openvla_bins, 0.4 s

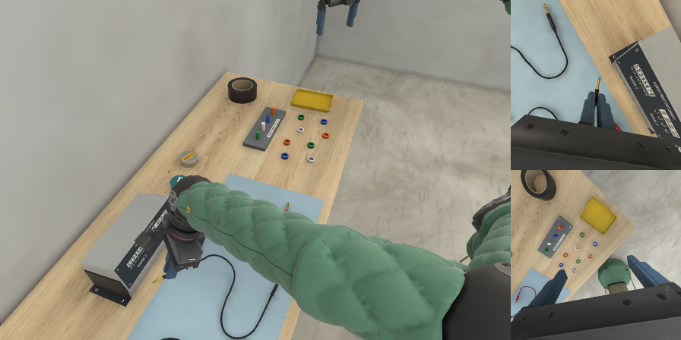R 245 -440 1096, -1 71 70, 85 -36 38, 110. L -181 214 763, -33 77 54, -45 -63 63, 6. Camera 795, 1 -71 -70

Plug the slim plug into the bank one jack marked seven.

128 128 128 128 128 128 255 129 118 134 130 177 162 1
